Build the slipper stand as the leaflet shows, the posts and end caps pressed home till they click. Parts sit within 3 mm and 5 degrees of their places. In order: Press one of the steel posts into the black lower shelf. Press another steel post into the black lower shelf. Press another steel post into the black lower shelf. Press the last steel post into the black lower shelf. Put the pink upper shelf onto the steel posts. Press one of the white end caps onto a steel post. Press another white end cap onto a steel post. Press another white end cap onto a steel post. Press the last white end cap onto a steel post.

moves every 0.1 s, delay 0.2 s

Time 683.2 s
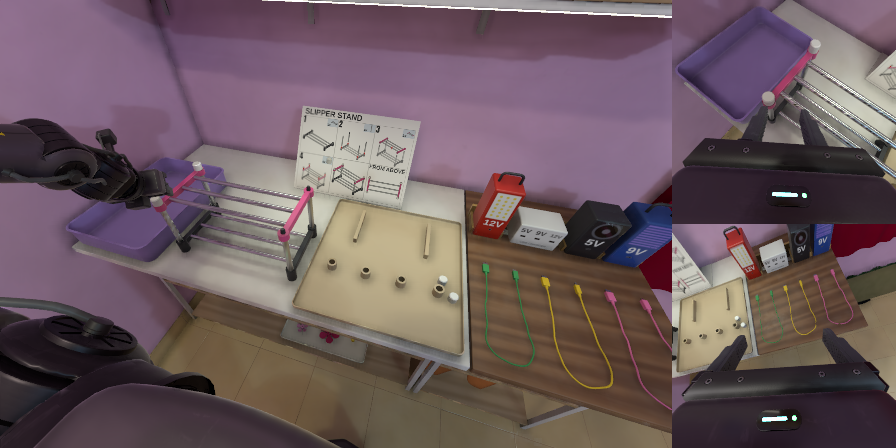C545 R618582271520573565589515456110e602540152 L395605375482572567597500526046e390512269 E526545

L556503495501515500500
L556503494501515500500
L556503494500515499500
L555503495500514500500
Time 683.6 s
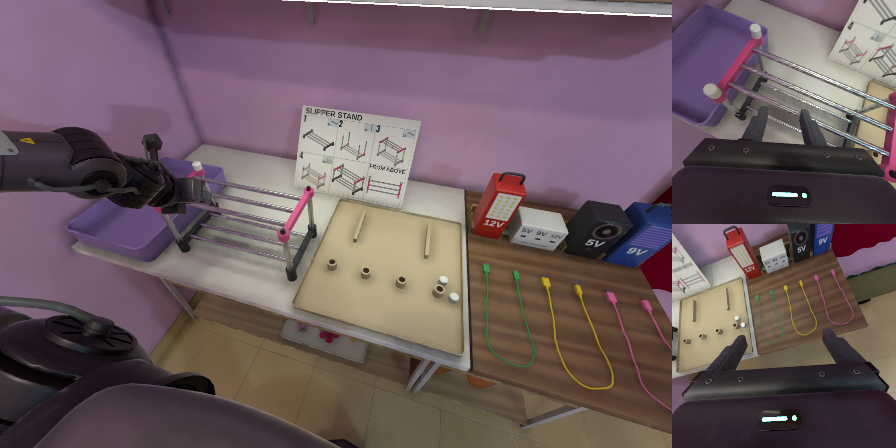C545 R618582271520573565589515456110e602540151 L420606373498572569600500503046e390513270 E526545

L555503495501514500500
L555503494500515499500
L555503494500515499500
L555503494501515500500
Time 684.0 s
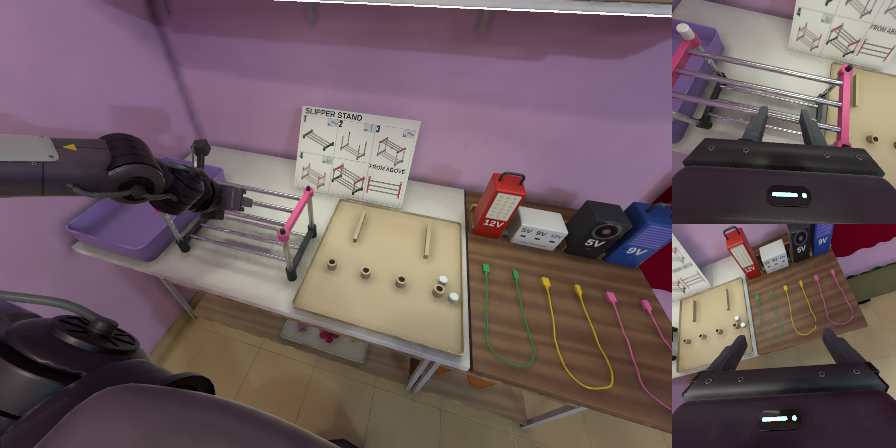C545 R618582271520573565589515456110e602540151 L445608371513572568598500481046e388519277 E526545

L555503494501515500500
L554503494500514499500
L541502495500511499500
L526501497500507500500
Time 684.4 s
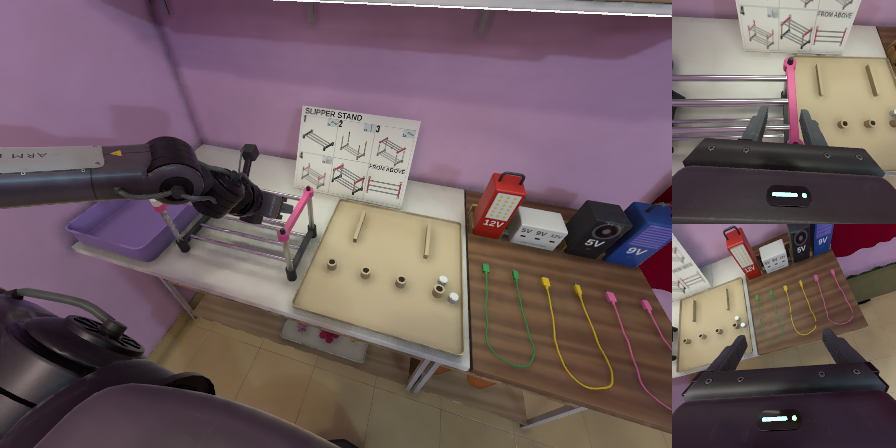C545 R618583271520573565589515456110e602540151 L470610369529571564591500459046e387533288 E526545

L521500497500506500500
L522501496500506500500
L527501496501507500500
L540503494501511499500
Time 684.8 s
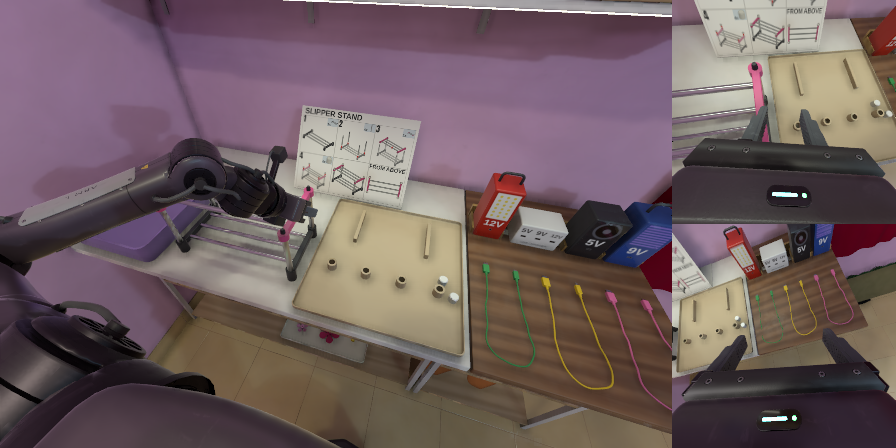C545 R618582271520573565589515456110e602540151 L483610367537572560586499448046e389566295 E526545

L551505493500514499500
L553506491500516500500
L551508490501516500500
L547512489501513500500
